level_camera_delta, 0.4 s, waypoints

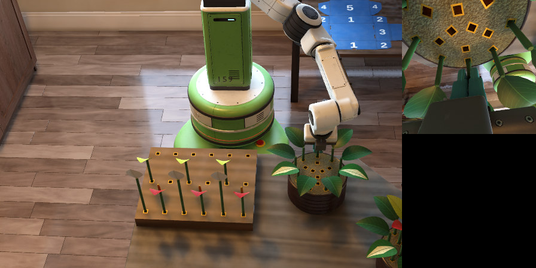R 253 1439 1351, 3 94 33, -100 0 9, 7. Base. Camera 2351, -6 71 71, 100 8 0

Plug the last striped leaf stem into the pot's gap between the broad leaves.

R501516501498483500493 B500500500
